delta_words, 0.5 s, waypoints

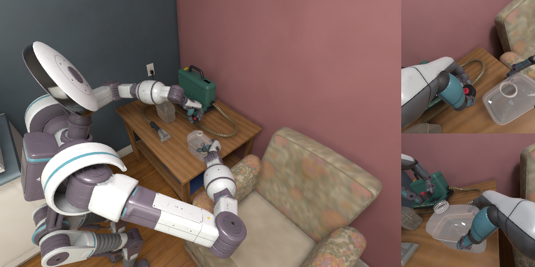R 34 986 936, -53 61 59, 75 0 66, 91, tips 22 4 156, 30 116 156, 6 114 155. L -31 876 1080, 2 100 -2, -80 0 -60, 33, tips 23 -31 153, 30 -84 154, 6 -84 154. Base. Camera 1797, 0 68 73, 100 0 0

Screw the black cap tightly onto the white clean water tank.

R left 1 down 3 near 1 tipaway 0 close 15t499530500i500478501m500486499 L left 10 up 28 near 89 ccw 37 tipleft 1 close 15t502466489i499522493m501514495 B500500500
